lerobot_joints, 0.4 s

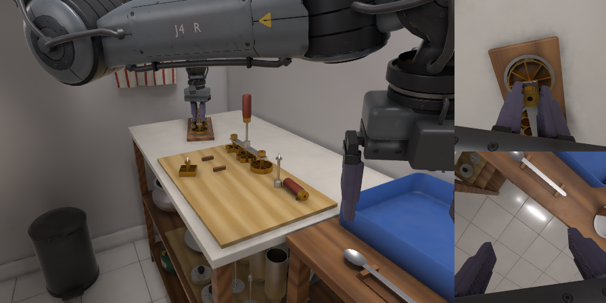R joints 20 1 21 82 14 -98 72, 529 -377 237, 9 13 -99, 96 -28 5, 94. L joints -17 62 -21 81 -47 -20 147, 237 537 80, 0 0 -100, -96 29 0, 22. Torso joints 658. Base. Camera 347 -641 417, 0 92 -38, 100 -1 -3
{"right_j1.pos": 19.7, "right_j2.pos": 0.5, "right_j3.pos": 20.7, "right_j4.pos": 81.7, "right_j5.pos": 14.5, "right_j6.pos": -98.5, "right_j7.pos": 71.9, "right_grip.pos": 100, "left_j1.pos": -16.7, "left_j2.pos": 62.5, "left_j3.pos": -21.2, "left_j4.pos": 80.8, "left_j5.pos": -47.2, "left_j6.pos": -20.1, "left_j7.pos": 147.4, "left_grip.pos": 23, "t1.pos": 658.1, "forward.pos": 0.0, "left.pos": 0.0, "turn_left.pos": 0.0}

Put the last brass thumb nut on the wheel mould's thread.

{"right_j1.pos": 19.8, "right_j2.pos": 0.6, "right_j3.pos": 20.7, "right_j4.pos": 81.8, "right_j5.pos": 14.5, "right_j6.pos": -98.6, "right_j7.pos": 71.9, "right_grip.pos": 100, "left_j1.pos": -12.2, "left_j2.pos": 65.9, "left_j3.pos": -31.0, "left_j4.pos": 80.9, "left_j5.pos": -43.1, "left_j6.pos": -16.7, "left_j7.pos": 111.4, "left_grip.pos": 0, "t1.pos": 657.4, "forward.pos": 0.0, "left.pos": 0.0, "turn_left.pos": 0.0}
